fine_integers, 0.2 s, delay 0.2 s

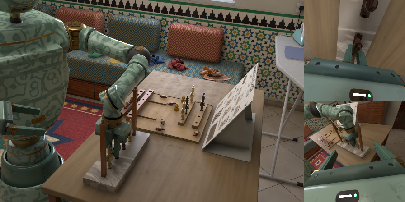R 461 -157 264, 36 88 -33, 93 -38 0, 110. L 529 68 78, 0 0 -100, 90 43 1, 14. Base. Camera 1219 -506 752, -60 66 -46, 72 69 6
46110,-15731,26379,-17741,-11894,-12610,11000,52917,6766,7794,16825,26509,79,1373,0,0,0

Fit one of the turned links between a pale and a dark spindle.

46151,-15741,26364,-17754,-11880,-12612,11000,52954,6756,7583,16828,26520,88,2673,-4,-6,-1
